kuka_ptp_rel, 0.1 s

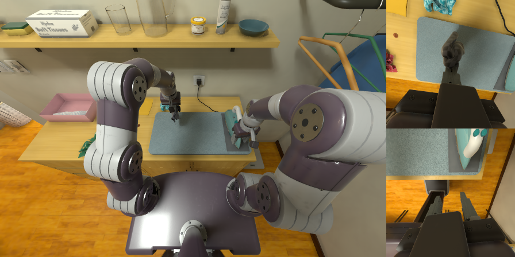R joints 8 -12 28 125 0 38 -18, 301 -221 1123, 0 0 -100, 18 -98 0, 46. L joints -11 20 16 94 -3 40 13, 497 110 1126, 17 0 -99, 0 -100 0, 2. Torso joints 815. Base. Head 0 57. Camera 12 0 1677, 54 0 -84, 0 -100 0

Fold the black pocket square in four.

R: PTP_REL {A1 -0.20, A2 -0.03, A3 -0.02, A4 0.02, A5 -0.06, A6 0.02, A7 0.24}
L: PTP_REL {A1 0.12, A2 -0.02, A3 0.02, A4 0.04, A5 0.08, A6 -0.04, A7 -0.17}
L: GRIP(4.2)
SET_base({forward 0.1, left 5.3, turn_left 0.00})
